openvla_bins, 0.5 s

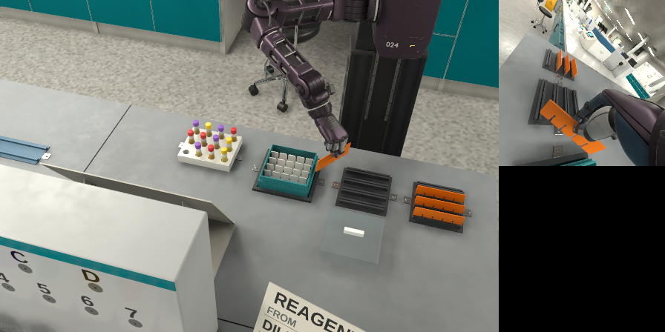R 234 -40 1495, 2 74 67, 64 50 -58, 0, tips 12 34 104, 20 44 105, 4 44 105, -8 35 48, -18 34 44. Base. Camera 1158, -1 -70 -72

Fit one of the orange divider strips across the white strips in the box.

53 119 137 123 77 76 0 128 128 128 128 128 128 128 128 128 128 128 128 128 128 128 128 128 128
